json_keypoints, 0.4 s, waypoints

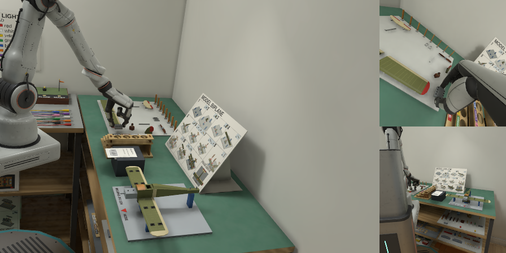R 558 -4 53, 0 0 -100, 87 -50 0, 17, tips 22 39 176, 22 92 178, 9 63 90, -14 59 81, -31 59 73. Base. Camera -599 -1291 793, 74 56 -38, 64 -75 16
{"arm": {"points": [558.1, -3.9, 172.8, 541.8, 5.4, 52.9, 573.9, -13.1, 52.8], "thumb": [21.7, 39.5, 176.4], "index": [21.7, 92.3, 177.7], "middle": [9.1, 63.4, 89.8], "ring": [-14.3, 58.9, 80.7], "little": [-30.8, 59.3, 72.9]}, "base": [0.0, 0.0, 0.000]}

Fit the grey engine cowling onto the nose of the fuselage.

{"arm": {"points": [611.7, 11.1, 208.4, 603.4, 16.2, 88.3, 621.9, 5.8, 88.4], "thumb": [22.7, 53.2, 173.2], "index": [23.6, 78.6, 173.9], "middle": [9.1, 64.3, 89.2], "ring": [-14.4, 61.7, 79.0], "little": [-30.4, 59.7, 71.9]}, "base": [0.3, 0.1, 0.001]}
